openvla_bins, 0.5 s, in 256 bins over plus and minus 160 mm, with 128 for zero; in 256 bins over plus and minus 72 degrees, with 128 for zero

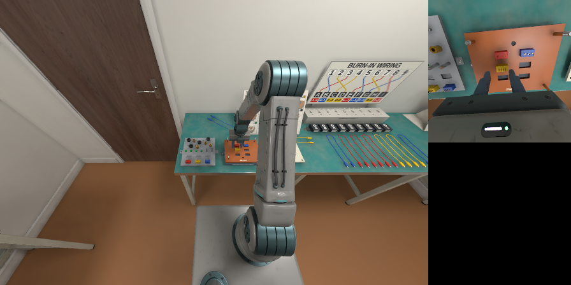R 139 20 863, 0 63 77, 100 0 0, 40. Base. Camera 1571, 0 -63 -78

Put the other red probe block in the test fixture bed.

51 125 96 128 128 128 99 128 128 128
